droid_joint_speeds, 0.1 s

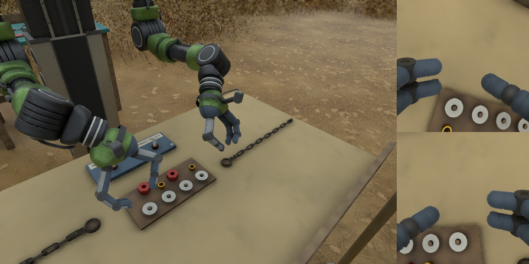R joints -2 5 93 50 -65 71, 632 -114 1011, 62 9 -78, 0 -99 -11, 45, tips 0 -31 130, 12 31 131, -12 31 131. L joints -1 3 94 49 -57 82, 631 138 1009, 59 -4 -81, 22 -95 21, 37, tips 0 27 131, 12 -28 132, -12 -28 132. Torso joints 801. Base. Camera 932 -235 1411, -59 53 -60, 65 76 3

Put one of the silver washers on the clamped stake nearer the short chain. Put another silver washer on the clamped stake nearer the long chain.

[-0.13, -0.05, 0.10, -0.27, 0.30, 0.82, 0.68, 0.000, -0.069, 0.021, 0.000, 0.055, 0.013, 0.000, 0.055, 0.013, -0.17, 0.06, -0.01, -0.39, 0.14, 1.01, 0.65, 0.000, -0.047, -0.023, 0.000, 0.037, -0.028, 0.000, 0.037, -0.028, 0.000, 0.000, 0.000, 0.00]
